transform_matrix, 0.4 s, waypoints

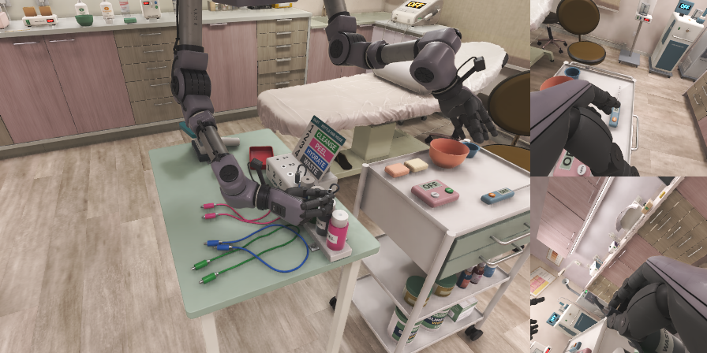R 534 -176 140, 28 96 -2, 96 -28 -1, 8, tips 15 36 125, 21 58 127, 5 59 126, -12 43 55, -28 40 51. L 695 177 263, 70 -7 -71, 15 -96 25, 96, tips 15 12 123, 26 -105 124, 5 -106 125, -16 -106 122, -40 -102 103. Base. Camera 947 -662 623, -67 49 -57, 59 81 0
right matrix: 0.017 0.959 0.284 0.534 0.011 -0.284 0.959 -0.176 1.000 -0.013 -0.016 0.140; gripper: 0.008; thumb: 0.015 0.036 0.125; index: 0.021 0.058 0.127; middle: 0.005 0.059 0.126; ring: -0.012 0.043 0.055; little: -0.028 0.040 0.051
left matrix: 0.695 0.154 0.703 0.695 0.283 -0.957 -0.070 0.177 0.661 0.247 -0.708 0.263; gripper: 0.096; thumb: 0.015 0.012 0.123; index: 0.026 -0.105 0.124; middle: 0.005 -0.106 0.125; ring: -0.016 -0.106 0.122; little: -0.040 -0.102 0.103
base: 0.000 0.000 0.000

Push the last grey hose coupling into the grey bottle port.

right matrix: 0.023 0.959 0.284 0.534 0.014 -0.284 0.959 -0.175 1.000 -0.018 -0.020 0.129; gripper: 0.000; thumb: 0.020 0.075 0.104; index: 0.019 0.033 0.116; middle: 0.005 0.037 0.114; ring: -0.012 0.042 0.056; little: -0.027 0.040 0.051
left matrix: 0.695 0.154 0.702 0.695 0.282 -0.957 -0.070 0.177 0.661 0.247 -0.709 0.262
